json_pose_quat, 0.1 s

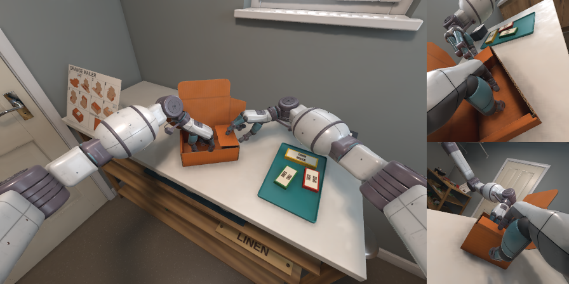R 792 -127 963, -7 62 -78, -8 78 62, 38, tips 21 18 153, 21 98 155, 8 55 93. L 762 20 903, 1 0 -100, -6 100 0, 16, tips 22 -32 153, 23 -83 154, 9 -54 91. Base. Head -2 42. Camera 191 -4 1464, 75 -3 -67, -4 -100 0
{"right": {"position": [0.792, -0.127, 0.963], "rotation": [0.022, 0.049, -0.943, -0.329], "gripper": 0.038, "thumb": [0.021, 0.018, 0.153], "index": [0.021, 0.098, 0.155], "middle": [0.008, 0.055, 0.093]}, "left": {"position": [0.762, 0.020, 0.903], "rotation": [0.003, -0.031, 1.000, 0.001], "gripper": 0.016, "thumb": [0.022, -0.032, 0.153], "index": [0.023, -0.083, 0.154], "middle": [0.009, -0.054, 0.091]}, "base": [0.000, 0.000, 0.000], "head": [-0.042, 0.729]}

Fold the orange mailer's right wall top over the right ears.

{"right": {"position": [0.791, -0.115, 0.960], "rotation": [0.015, 0.052, -0.962, -0.267], "gripper": 0.037, "index": [0.020, 0.097, 0.155]}, "left": {"position": [0.761, 0.021, 0.895], "rotation": [0.002, -0.030, 1.000, 0.002], "gripper": 0.021, "thumb": [0.022, -0.029, 0.154], "index": [0.022, -0.087, 0.155], "middle": [0.008, -0.054, 0.091]}}
